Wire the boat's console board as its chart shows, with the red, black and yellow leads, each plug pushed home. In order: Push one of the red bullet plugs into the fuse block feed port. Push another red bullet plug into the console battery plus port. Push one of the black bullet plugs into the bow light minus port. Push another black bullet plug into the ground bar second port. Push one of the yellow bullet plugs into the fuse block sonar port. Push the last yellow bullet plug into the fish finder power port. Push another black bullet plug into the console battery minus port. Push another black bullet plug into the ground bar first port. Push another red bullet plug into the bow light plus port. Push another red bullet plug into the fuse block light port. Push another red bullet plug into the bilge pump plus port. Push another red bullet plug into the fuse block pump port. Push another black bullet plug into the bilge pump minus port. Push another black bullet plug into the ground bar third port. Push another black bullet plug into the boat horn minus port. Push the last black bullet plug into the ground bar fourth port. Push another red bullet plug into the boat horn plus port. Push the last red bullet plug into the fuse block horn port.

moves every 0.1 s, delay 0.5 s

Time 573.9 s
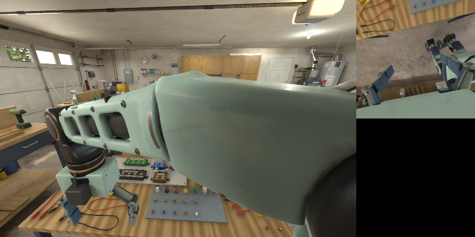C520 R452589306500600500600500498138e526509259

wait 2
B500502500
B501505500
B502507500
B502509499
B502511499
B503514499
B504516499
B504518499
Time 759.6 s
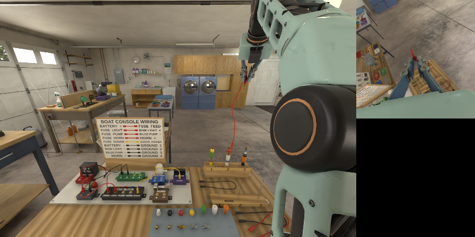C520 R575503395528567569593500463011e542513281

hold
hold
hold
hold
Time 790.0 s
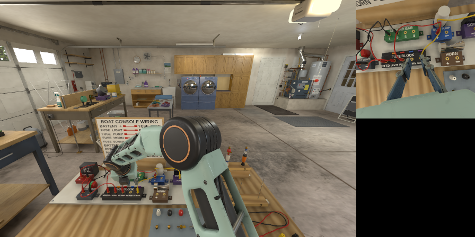C520 R441633381495590543599500511030e507528304

R536498507488515502500
R536498506488515503500
R535499506489514504500
R534499506490514504500
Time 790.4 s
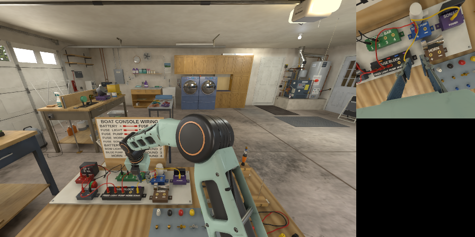C520 R457631383503596527599500488030e515529309

R534500506490515504500
R533501506490514505500
R534501506490514506500
R535501506490514506500
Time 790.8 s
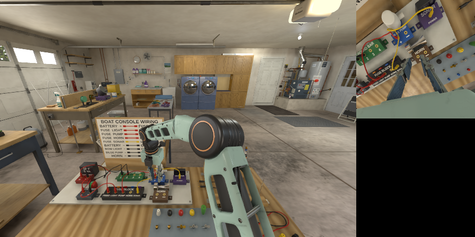C520 R473630385502600508594501467030e522532314

R534502507491515507500
R533502507492515507500e527513509
R534502507492514508500e528514508
R534503507492514509500e528514508
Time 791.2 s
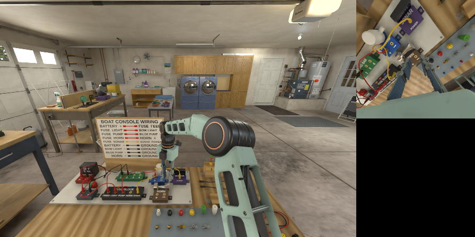C520 R488630388495600493585501447030e531535318

R533504507493514509500
R533504506493514509500
R534505507494515509500
R533506507495515510500
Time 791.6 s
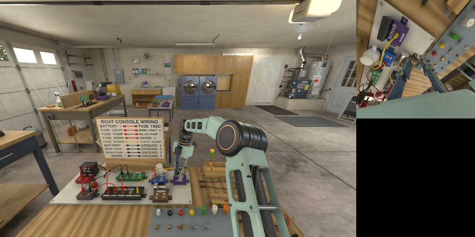C520 R503630391482597482571500429030e541540322

R533506508495514510500
R533507508495514510500
R532509507496514511500
R533511507497515511500
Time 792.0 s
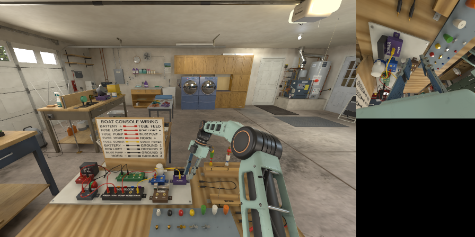C520 R518632394464590477554500416030e554546325

R530513507498514511500
R528516507498514511500
R525520506499514510500
R519523505499512509500
